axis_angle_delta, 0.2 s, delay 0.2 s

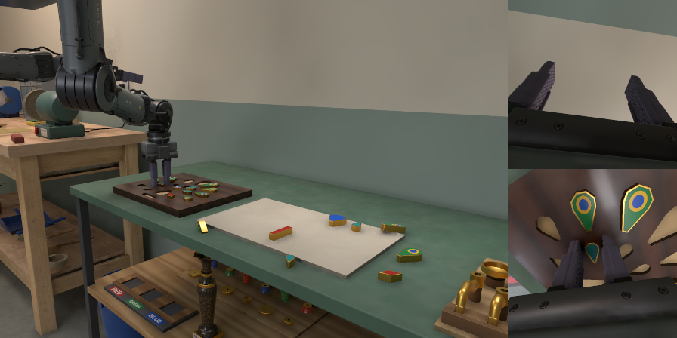R 343 -7 33, 0 1 -100, 97 -26 0, 28. L 414 246 339, 98 -3 -17, 4 100 4, 94. Base. Camera -305 -985 323, 72 66 -21, 68 -74 1

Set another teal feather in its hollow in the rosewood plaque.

right position: 0.1 -0.3 1.5; rotation: 0.03 -0.03 1.00 0.5
left position: 0.0 0.0 0.0
base: 0.0 0.0 0.0
